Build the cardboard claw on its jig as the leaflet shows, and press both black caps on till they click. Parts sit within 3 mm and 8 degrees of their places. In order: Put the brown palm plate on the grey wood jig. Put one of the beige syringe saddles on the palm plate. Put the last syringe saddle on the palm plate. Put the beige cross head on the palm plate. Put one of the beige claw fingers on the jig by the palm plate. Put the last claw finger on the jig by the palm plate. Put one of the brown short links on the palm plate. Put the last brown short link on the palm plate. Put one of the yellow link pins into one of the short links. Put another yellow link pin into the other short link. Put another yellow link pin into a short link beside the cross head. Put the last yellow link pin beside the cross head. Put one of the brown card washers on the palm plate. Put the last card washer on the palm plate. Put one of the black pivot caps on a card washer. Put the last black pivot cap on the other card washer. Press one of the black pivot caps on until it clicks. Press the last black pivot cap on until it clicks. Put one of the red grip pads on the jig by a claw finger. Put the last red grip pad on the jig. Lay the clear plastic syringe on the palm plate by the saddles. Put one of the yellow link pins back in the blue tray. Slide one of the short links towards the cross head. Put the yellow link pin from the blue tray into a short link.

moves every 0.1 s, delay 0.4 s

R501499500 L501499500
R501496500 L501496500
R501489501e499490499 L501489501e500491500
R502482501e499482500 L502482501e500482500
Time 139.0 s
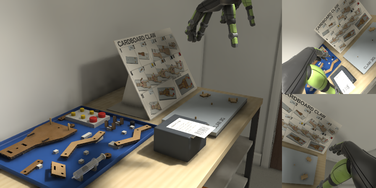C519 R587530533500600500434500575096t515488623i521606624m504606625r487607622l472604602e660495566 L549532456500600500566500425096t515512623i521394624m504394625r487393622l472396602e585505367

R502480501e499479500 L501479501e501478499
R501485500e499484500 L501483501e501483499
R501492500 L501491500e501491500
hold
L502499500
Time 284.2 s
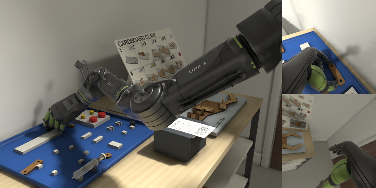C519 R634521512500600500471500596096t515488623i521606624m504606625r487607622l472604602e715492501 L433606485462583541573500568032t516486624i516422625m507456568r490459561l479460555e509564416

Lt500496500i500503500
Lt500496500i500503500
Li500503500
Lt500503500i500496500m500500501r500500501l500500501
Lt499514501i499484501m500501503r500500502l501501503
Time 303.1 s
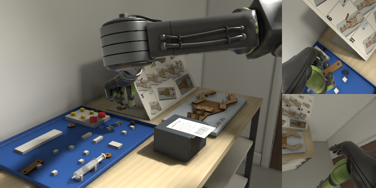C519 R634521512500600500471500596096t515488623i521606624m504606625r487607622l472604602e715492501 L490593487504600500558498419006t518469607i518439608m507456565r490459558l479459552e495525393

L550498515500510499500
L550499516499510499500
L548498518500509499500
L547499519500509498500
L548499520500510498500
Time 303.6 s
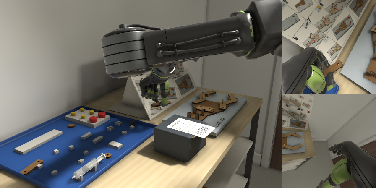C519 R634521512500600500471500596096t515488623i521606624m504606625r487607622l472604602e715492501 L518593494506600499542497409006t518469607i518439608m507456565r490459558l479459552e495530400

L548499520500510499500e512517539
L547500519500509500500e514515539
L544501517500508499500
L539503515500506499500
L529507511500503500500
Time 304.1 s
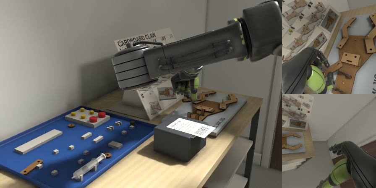C519 R634521512500600500471500596096t515488623i521606624m504606625r487607622l472604602e715492501 L545593504508600497524495403006t518469607i518439608m507456565r490459558l479459552e498542418

L520511507
L510512503
L503510500
L500505499
hold
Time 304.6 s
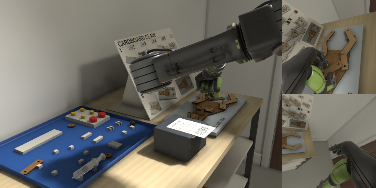C519 R635521512500600500471500596096t515488623i521606624m504606625r487607622l472604602e715492501 L565596512508600496513495401006t518469607i518439608m507456565r490459558l479459552e507550436

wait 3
L499500499
hold
hold
Lt499497498m500499500r500499499
hold
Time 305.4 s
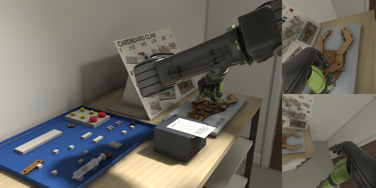C519 R634521512500600500471500596096t515488623i521606624m504606625r487607622l472604602e715492501 L567600513508600496514495401006t518469607i518439608m507456565r490459558l479459552e509553438

hold
L499501499500500498500
L498503498500500496500
L498504497500500496500
L499505498
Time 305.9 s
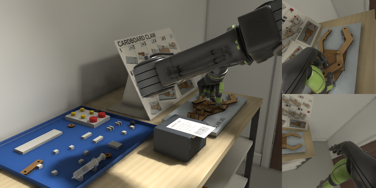C519 R634521512500600500471500596096t515488623i521606624m504606625r487607622l472604602e715492501 L566600513508600496514495401006t518469607i518439608m507455565r490458557l479459552e509553438

L500505499
L501504500
hold
hold
hold
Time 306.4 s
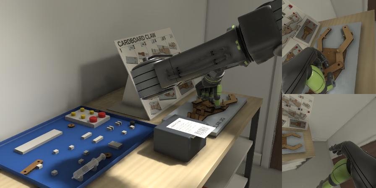C519 R634521512500600500471500596096t515488623i521606624m504606625r487607622l472604602e715492501 L566602513513599496513494401007t518469607i518439608m507455565r490458557l479459552e508553435

Lt499498499i500503499
Lt499500500i500501500
Lt500502500i500498500
Lt500505500i500495500
Lt500507500i499491500m500501502r500500502l500500502
L500499499t500504500i499494500m500501505l500501502
Lm500500506r500502506l500502505
Lm500500506
L500498499m500500505r500500503l500501504
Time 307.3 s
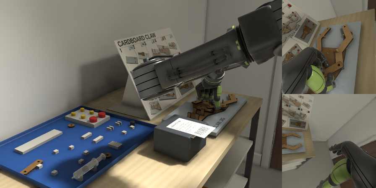C519 R634521512500600500471500596096t515488623i521606624m504606625r487607622l472604602e715492501 L566603513513599496513494401010t517471607i518437608m507455565r490458557l479459552e509554435

L500496499r500500502
L500492499r500500502l501500502
L500488499
L498486498r500500502
L493484496
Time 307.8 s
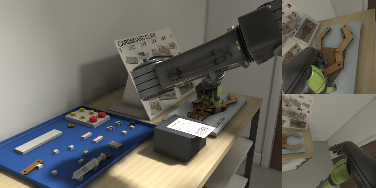C519 R634521512500600500471500596096t515488623i521606624m504606625r487607622l472604602e715492501 L566603513513599496513494401016t517475607i517431608m507456573r490459563l478461558e509554435

L482485491500499500500e488485488
L470490485500496500500
L460495480500493501500
L455497478501492501500
L453499477501491501500
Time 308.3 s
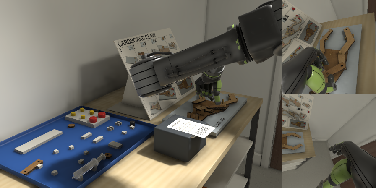C519 R635521512500600500471500596096t515488623i521606624m504606625r487607622l472604602e715492501 L564597512513599496513494401016t517475607i517431608m507456574r490459566l479461560e507551434

L453499477500490501500
L454499477499489502500
L454499477500489502500
L454499477500490502500
L453499477500490501500
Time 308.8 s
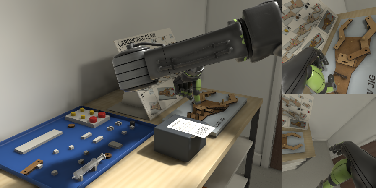C519 R634521511500600500471500596096t515488623i521606624m504606625r487607622l472604602e715492501 L542594502512599499526496403016t517475607i517431608m507456574r490459566l479461560e498542416

L453499476500490501500
L454498475500490502500
L456498474499490502500
L456499472499489502500
L457499470500489502500
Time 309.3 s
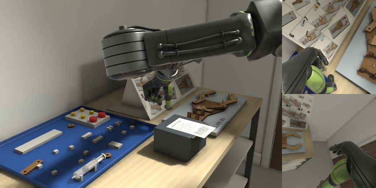C519 R634521512500600500471500596096t515488623i521606624m504606625r487607622l472604602e715492501 L515594490510600501545496411016t517475607i517431608m507456574r490459566l479461560e495529397

L458498469500490502500
L459498468499490501500
L461499467499490501500e507484483
L462499465499490502500e507487485
L462498465499489502500
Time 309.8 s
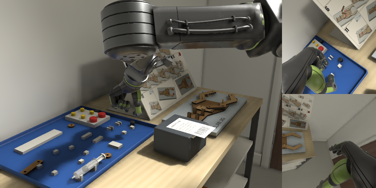C519 R634521512500600500471500596096t515488623i521606624m504606625r487607622l472604602e715492501 L490594475506600502562498422016t517475607i517431608m507456574r490459566l479461560e496516384

L462498464499489502500
L462499464499490501500
L462498464499490501500
L462499464499490502500
L462500464499489502500
